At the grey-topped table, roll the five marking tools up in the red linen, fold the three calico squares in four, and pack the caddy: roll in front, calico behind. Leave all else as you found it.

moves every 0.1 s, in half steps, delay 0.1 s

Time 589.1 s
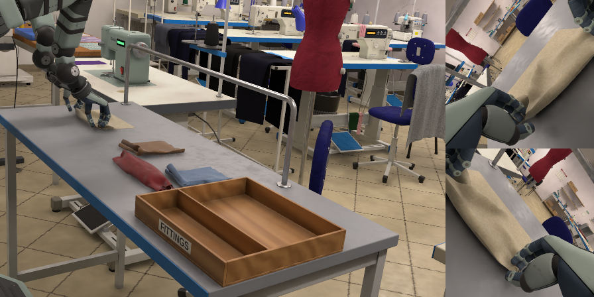C517 R412628699502600501580497560012t513527605i518552606m503552605r489552602e407517664 L386626739502600501418502442014t513474604i518447605m503448605r490447602e341523756

R496480496t500496500i500503500m500503500r500503500 L496478498t500504500i500496500m500496500r500496500
R500480498500500502500t500499500i500501500m500500499r500501500 L498478498t500502500i500499500m500498500r500499500
R500478500t500496500i500504500m500504500r500504500 L500480498t500503500i500497500m500497500r500497500
R500478500t500499500i500501500m500501500r500501500 L500480500e489490505
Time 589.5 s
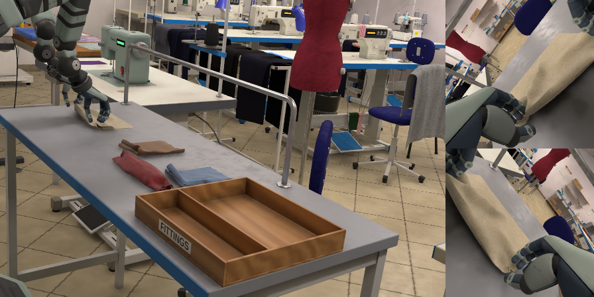C517 R412624699500600500580500560018t512524605i518555606m503554605r489555602e407513662 L385621739500600500418500442020t512477604i518444605m503444605r490444602e340519756

R498482498t500496500i500503500m500504500r500503500 L500482500t500502500m500498500
R498488500r500502500 L500486498r500499500
R498494500i500502500 L500492498
R500496498
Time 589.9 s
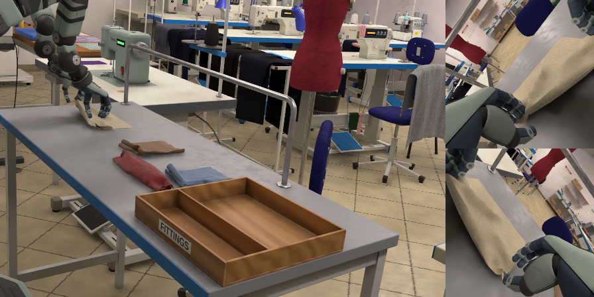C517 R412621699500600500580500560024t512521605i518557606m503558605r489558602e406510661 L385619739500600500418500442024t512479604i518442605m503443605r490442602e338518756

R500498498
hold
Lt500502500i500499500m500498500r500498500
L498498498
L498498498502502498500i500498500
L498496498502502496500t500504500i500496500m500496500r500497500
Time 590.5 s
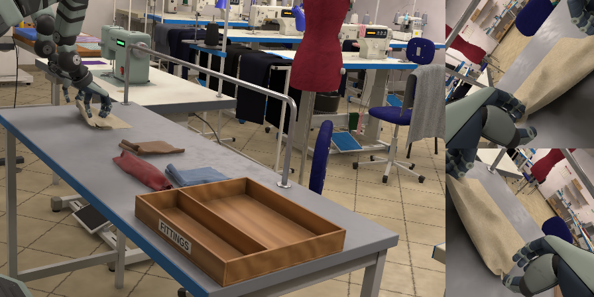C517 R412621699500600500580500560025t512521605i518558606m503558605r489558602e406510661 L386619739500600501418500442026t512480604i518441605m503441605r490440602e338518756

L498496498505500494500t500502500i500498500m500498500r500498500
L498496498505500494500t500505500i500496500m500495500r500495500
L500498496505500494500t501502500i500499500m500498500r500498500
L500498498503500494500t501505500i500496500m500495500r500496500
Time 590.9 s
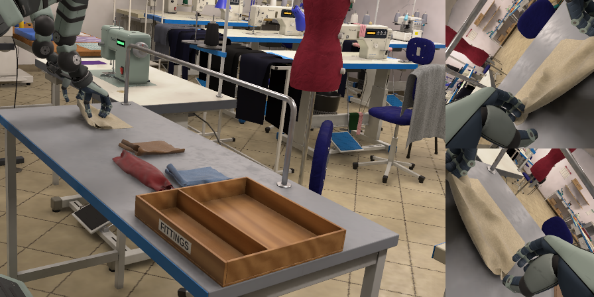C517 R412621699500600500580500560025t512521605i518558606m503558605r489558602e406510661 L386618739504600503418505443034t512484604i518437605m503437605r490437602e339518755

L498496498503500492500t500501500i500499500m500499500r500499500
L498496500505500492500t500504500i500496500m500496500r500496500
L498496498505500494500t500501500i500499500m500499500r500499500
L498496498505500494500t500505500i500495500m500496500r500495500
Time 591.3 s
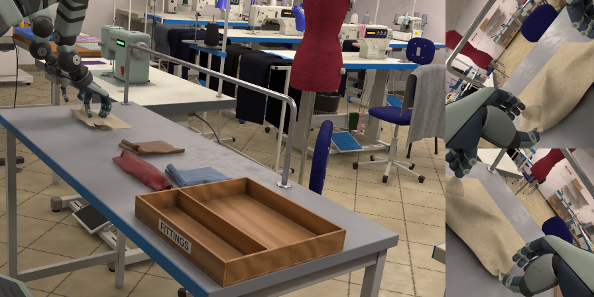C517 R412621699500600500580500560025t512521605i518558606m503558605r489558602e406510661 L386618740509599506419511443040t513487604i518434605m503434605r490434602e340518755

L498496498505500494500t500502500i500499500m500499500r500499500
L498498498505500494500t500505500i500496500m500496500r500496500
L500498498505500494500t500501500i500499500m500499500r500499500
L500498498503500494500t500504500i500496500m500496500r500496500
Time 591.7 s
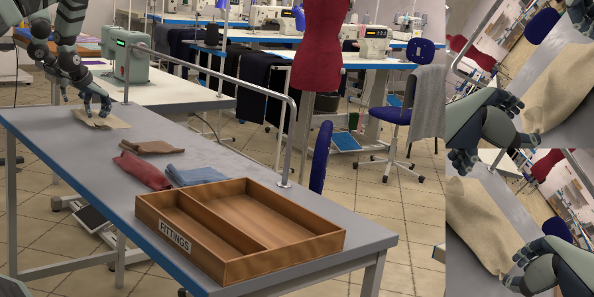C517 R412621699500600500580500560025t512521605i518558606m503558605r489558602e406510661 L386617740513599509419516444047t512490604i518431605m503431605r490431602e342519753

L498496498503500494500t500501500i500499500m500499500r500499500
L498496498504500496500t500504500i500496500m500496500r500496500
L498498496504500496500t500507500i500493500m500493500r500493500
Lt500510500i500490500m500490500r500490500
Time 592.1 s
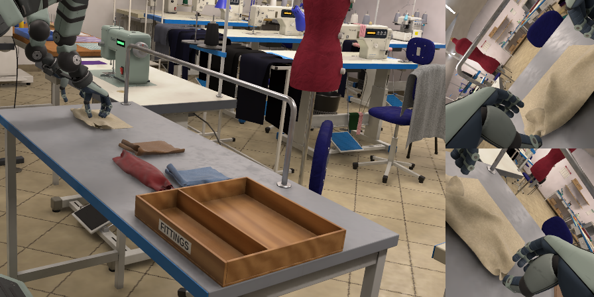C517 R412621699500600500580500560025t512521605i518558606m503558605r489558602e406510661 L386617740516598512420520444052t512493604i518428605m503428605r490428602e344520752

L498498498
hold
hold
L502498500498500502500t500499500i500501500m500501500r500501500
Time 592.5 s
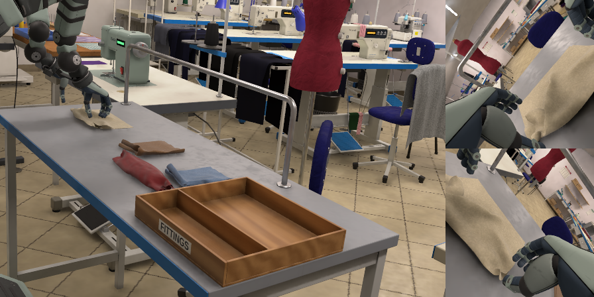C517 R412621699500600500580500560025t512521605i518558606m503558605r489558602e406510661 L386617740517598512420521444070t512502604i518419605m503419605r490419602e344520752

L506498503498500504500t500497500m500503500
L507498507497500506500i500502500m500501500r500504500
L509498507495500506500t500494500i500503500m500502500r500507500
L511498509495498506500t500498500i500501500m500502500r500501500
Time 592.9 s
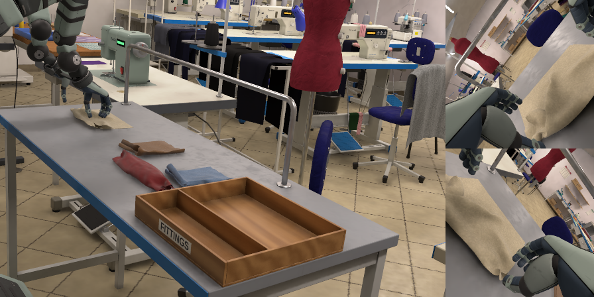C517 R412621699500600500580500560025t512521605i518558606m503558605r489558602e406510661 L388617741514599510419517444066t512500604i518421605m503421605r490421602e341518754

L511498509495498508500t500496500i500504500m500505500r500502500
L513498509495498508500t500495500i500505500m500506500r500504500
L513498509495500508500i500506500
L511500509493500507500t500495500i500505500m500505500r500505500
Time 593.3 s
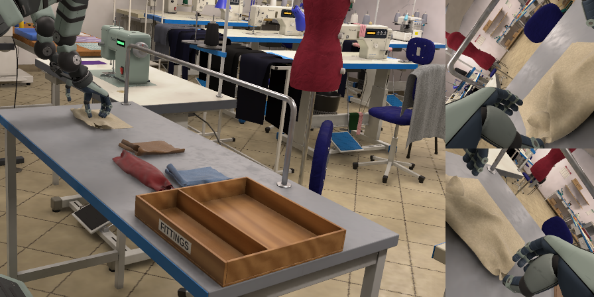C517 R412621699500600500580500560025t512521605i518558606m503558605r489558602e406510661 L390617743509599507419511442056t513495604i518426605m503426605r490426602e338517756

L511504509493498507500t500495500i500505500m500505500r500505500
L513510509495498508500t500495500i500505500m500505500r500505500
L511514509495500506500t500495500i500505500m500505500r500505500
L509520507498500504500t500496500i500505500m500505500r500504500
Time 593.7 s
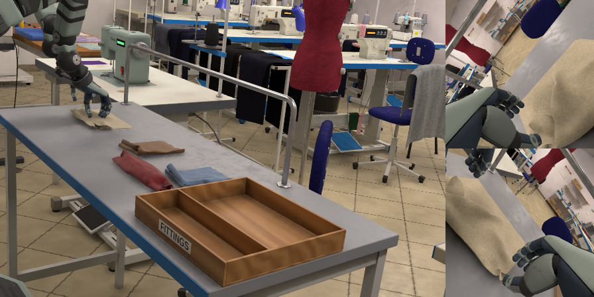C517 R412621699500600500580500560025t512521605i518558606m503558605r489558602e406510661 L393618746503600502419504441045t513489604i518432605m503432605r490432602e338519757

L506522505498500504500t500498500i500502500m500501500r500504500
L504524500t500493499i500504499m500501500
L502524500t500499500i500502500m500502500
L500522498t500498500m500501500e506524505
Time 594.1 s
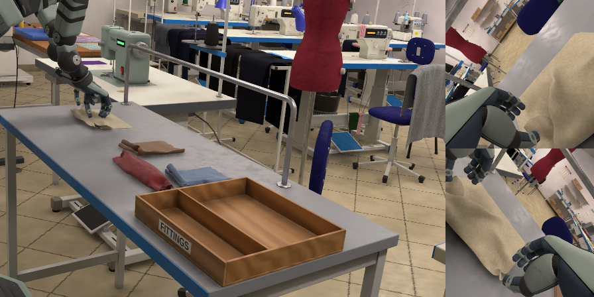C517 R412621699500600500580500560025t512521605i518558606m503558605r489558602e406510661 L395623747501600500419501441036t513484604i518436605m503434605r490436602e339522757

L498518498t500495500i500504500m500503500
L498512498t500501500i499500500m500501500
L498508498i500499500
Li500498500
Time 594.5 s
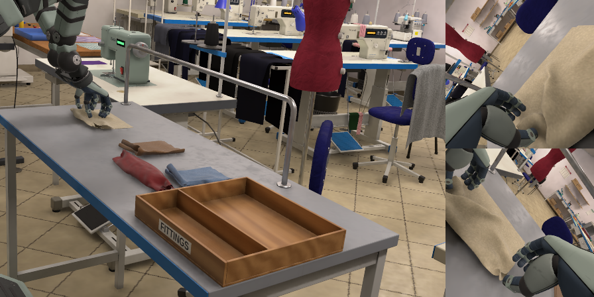C517 R412621699500600500580500560025t512521605i518558606m503558605r489558602e406510661 L395627747501600500419501441032t513482604i517438605m503437605r490436602e340525758

hold
hold
L498502498
L498506498
L498508498
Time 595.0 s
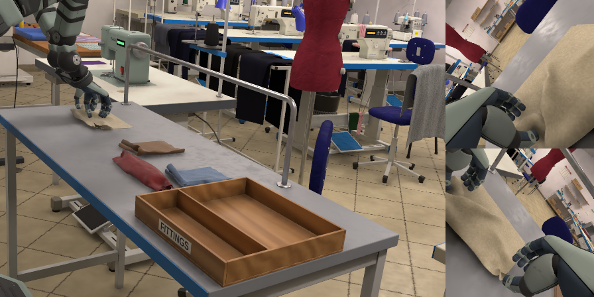C517 R412621699500600500580500560025t512521605i518558606m503558605r489558602e406510661 L394628747501600500419501441035t512485604i518437605m503437605r490436602e340526758

L500508498
L500508498
L500506498
L498508498
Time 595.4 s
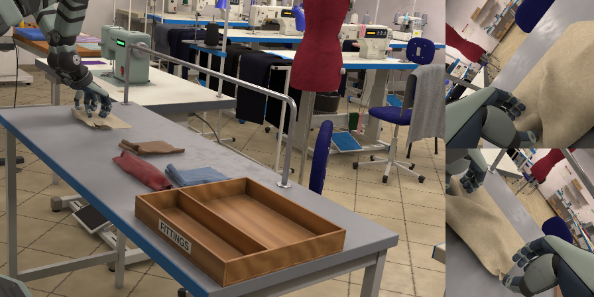C517 R412621699500600500580500560025t512521605i518558606m503558605r489558602e406510661 L395630747501600501419501441036t512485604i518437605m503437605r490436602e341527758

Lm500499501
L498506500t501499501
hold
hold
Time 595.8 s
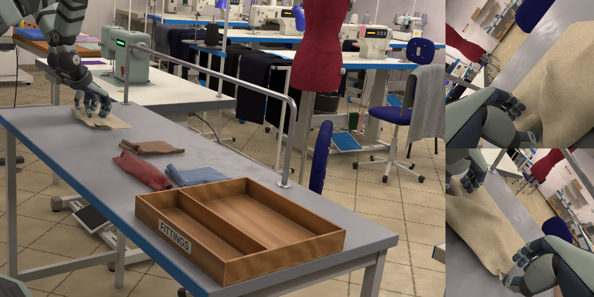C517 R412621699500600500580500560025t512521605i518558606m503558605r489558602e407510661 L395629747501600500419501441036t512486605i518437605m503437605r490436602e341527758

hold
Lt502498500m500498501
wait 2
Lt502500500i500498500m500496501r500499500
L500506500
Lt502501500i500497500m500494501r500497500
L502506500t502501500m500494501
Lt501502500i500497501m500492501r500497500
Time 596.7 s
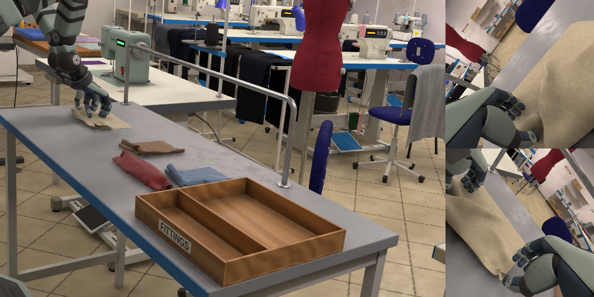C517 R412621699500600500580500560025t512521605i518558606m503558605r489558602e407510661 L395629747501600501419501441038t513486605i518435605m503436605r490434602e341527757

L500504500t501503499i500498500m500492500
L500506502t501504500i500498500m500492500r500498500
L502506502t501505500i500497500m500492500r500498500
Lt501505500i500496500r500497500
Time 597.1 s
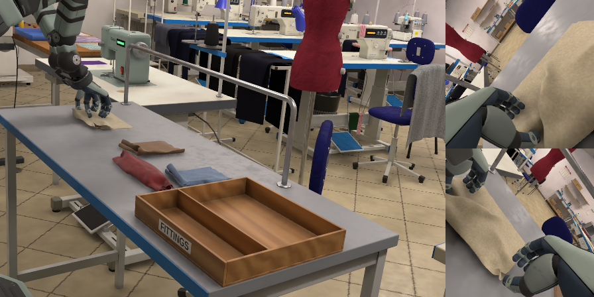C517 R412621699500600500580500560025t512521605i518558606m503558605r489558602e407510661 L396630748501600501419501441044t513489604i518433605m503430605r490432602e341527758

L500504500t500505500i500495500m500494501r500497500
L500506500t500506500i500494500m501495501r500497500
L502506500t500506500i500494500m501495501r500497500
L500506500t500506500i500495500m500494501r500497500
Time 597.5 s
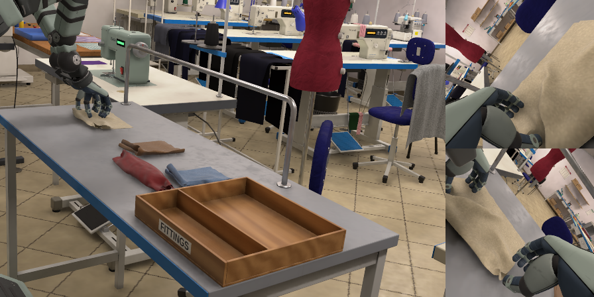C517 R412621699500600500580500560025t512521605i518558606m503558605r489558602e407510661 L396629748501600501419501441052t513493604i518428605m504427605r490429602e341527757

L500506500498500502500t500506500i500498500m500493500
L500506500t500507500i500499500m500492500r500497500
L502506502
Lt500505500i500498500m500492501r500497500
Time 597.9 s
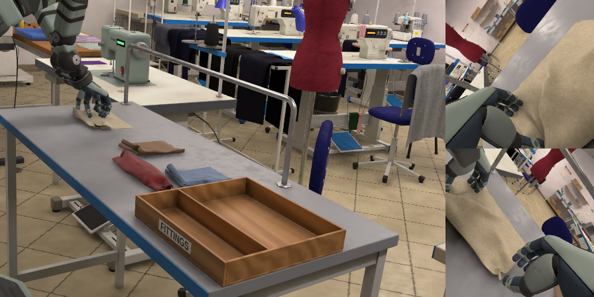C517 R412621699500600500580500560025t512521605i518558606m503558605r489558602e407510661 L397630748501600500419501441062t513499604i518425605m504424605r490425602e341527757

L500506500m499493501
L500506500t500504500i500497500m499492501r500497500
L500506500
L500506502t500504499i500498500m499491500r500497500
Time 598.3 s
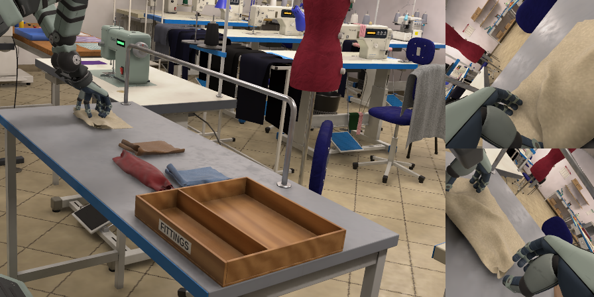C517 R412621699500600500580500560025t512521605i518558606m503558605r489558602e407510661 L398630749501600501419501441067t513502605i518422605m503421605r490422602e341528757

L500508502
L500508502t500505499i500497500m500490500r500497500
L500506500t500506499i500498500m500490500
L500506500t500507499i500497500m500489500r500497500
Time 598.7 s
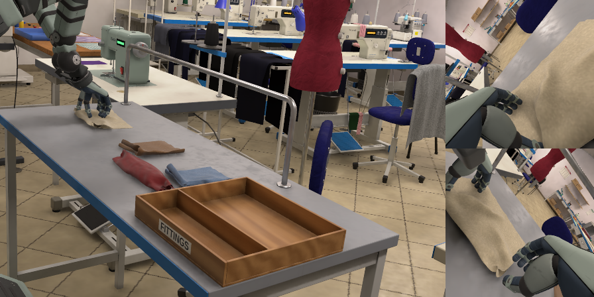C517 R412621699500600500580500560025t512521605i518558606m503558605r489558602e407510661 L398630749501600501419501441070t513502604i518419605m503419605r489420602e341528757

L500506502t500506499m500490500
L500506502t500506499i500497500m500491500r500497500
L500506502m500494500
hold
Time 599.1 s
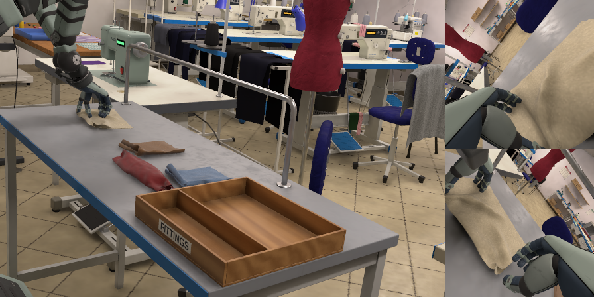C517 R412621699500600500580500560025t512521605i518558606m503558605r489558602e407510661 L399630750501600501419501441080t512507604i518416605m503411605r489417602e341528757

L498508498t501503499m500497500
Lm500498500
Lt501502500
Lm500499500
Lt501501500m500499500
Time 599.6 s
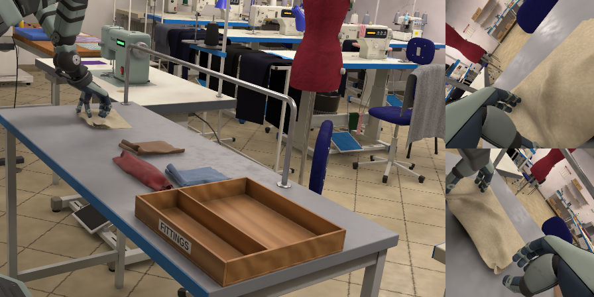C517 R412621699500600500580500560025t512521605i518558606m503558605r489558602e407510661 L399630750502600501419502441080t512508604i518415605m503412605r489416602e341528757

Lm500500501
L500498498500500500500t501498500i500501500r500501500
L498496498t500492502i500504501m500502501r500504500
L496494498498500502500t500488502i500506501m500504500
